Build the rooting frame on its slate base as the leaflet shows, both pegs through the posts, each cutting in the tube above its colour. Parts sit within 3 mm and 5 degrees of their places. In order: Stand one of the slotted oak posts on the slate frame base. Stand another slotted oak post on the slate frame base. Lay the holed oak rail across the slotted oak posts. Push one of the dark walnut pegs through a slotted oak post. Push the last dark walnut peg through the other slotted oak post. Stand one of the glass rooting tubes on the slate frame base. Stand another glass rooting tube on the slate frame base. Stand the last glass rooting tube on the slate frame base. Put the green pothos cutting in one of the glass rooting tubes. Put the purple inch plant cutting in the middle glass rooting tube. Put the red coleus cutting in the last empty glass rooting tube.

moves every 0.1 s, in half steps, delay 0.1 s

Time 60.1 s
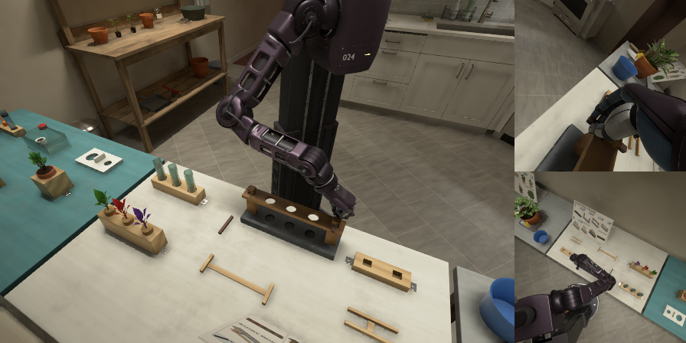C541 R555649371503600503592498461005t513531605i520549605m505548605r491536547l482535542e480595417

hold
hold
hold
hold
R500502498
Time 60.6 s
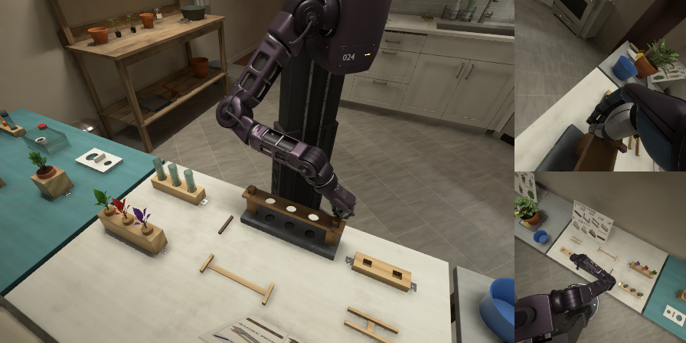C541 R555649371503600503592498461005t513531605i520549605m505548605r491536547l482535542e480595417

hold
R500502498
R500502498
hold
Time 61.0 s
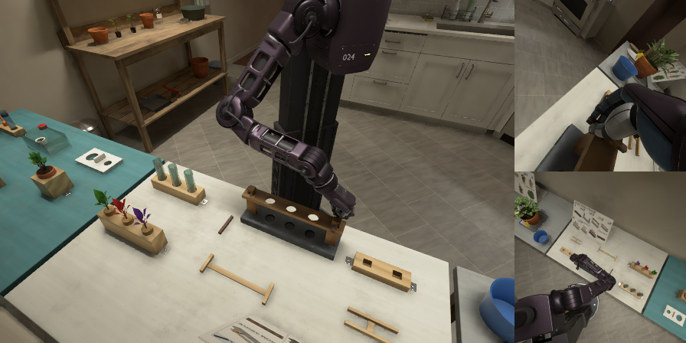C541 R555649371503600503592498461005t513531605i520549605m505548605r491536547l482535542e480595417

hold
R500502496
R498502494
R497502490
R495502488
R502502500
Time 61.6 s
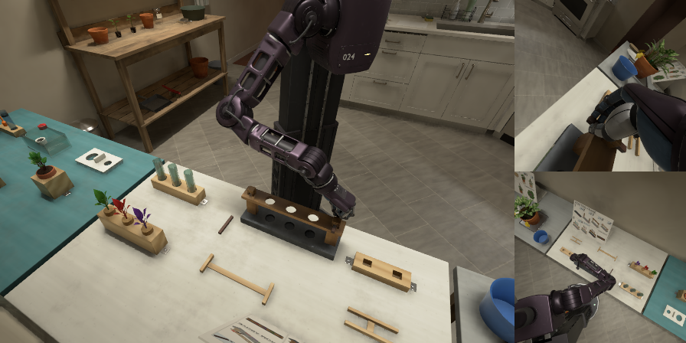C541 R555648370503600503592498461005t513531605i520549605m506548605r491536547l482535542e480594416

hold
hold
hold
hold
hold
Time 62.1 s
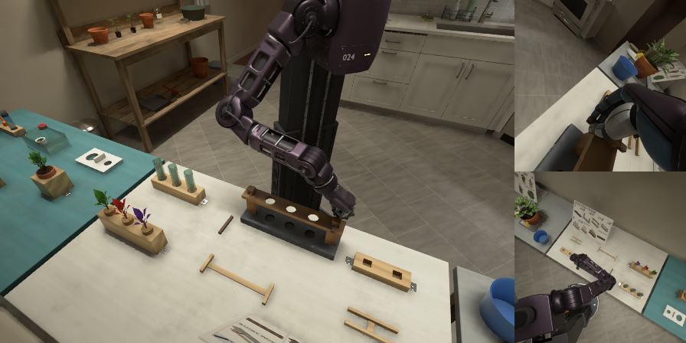C541 R555648371503600503592498461005t513531605i520550605m506549605r491536547l482535542e480594417

R500502498502500500500t500507498i500498499m500497499
Rt500501500i500499500m500499500
Rt500498500i500502500m500502500
Rt500496500i500504500m500504500
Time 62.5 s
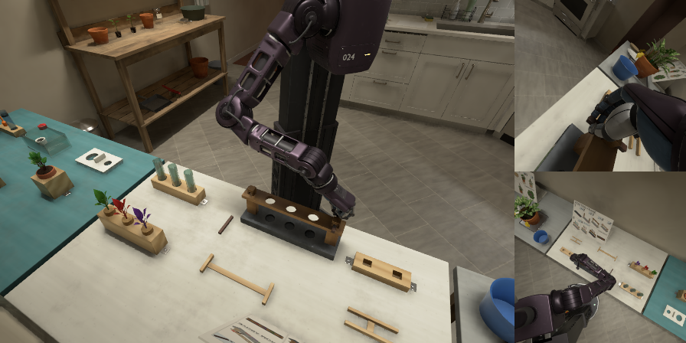C541 R555649371503600504592498461007t513530605i520550605m506549606r491536547l482535542e480594417

Rt500491500i500508500m500508500r500499501l500499501
Rt500491499m499510499r500498503l501498502
Rt500494499i500503500m499509499r500499505l500499503
Rt500498500l500500504
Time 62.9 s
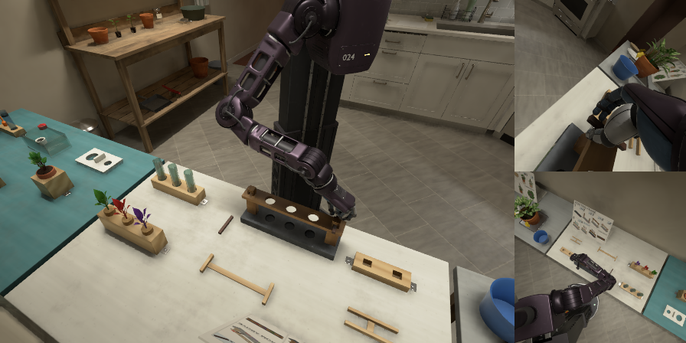C541 R555649370503600504592499461023t513522605i520558605m506558605r491534549l482534544e480594417

Rr500500502l500499504
R504498502m499501501r500500502l500500503
R506494506
Rm500499501r500500502l501500501
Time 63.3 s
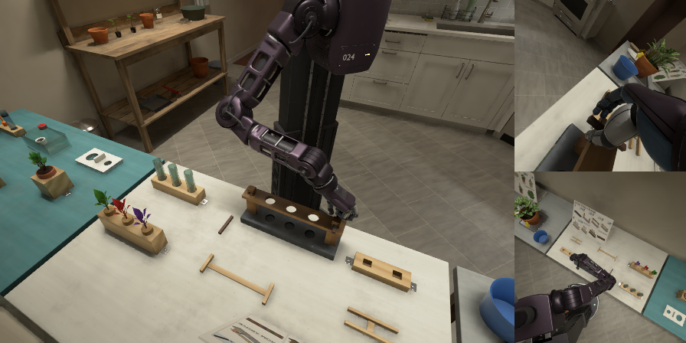C541 R555649371503600504592498461026t513520605i520557605m505561605r491534553l481534548e480594417

Rm501497500r500500502
hold
Rm500498500l500500501
Rr500500501
hold
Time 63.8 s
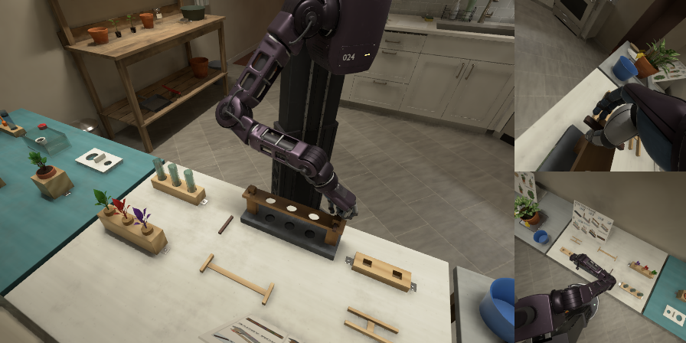C541 R555648371503600504592498461025t513521605i520557605m505558605r491534555l482533550e480594417

Rl500499500
R504500500
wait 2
R502500502
hold
R502500502498502500500
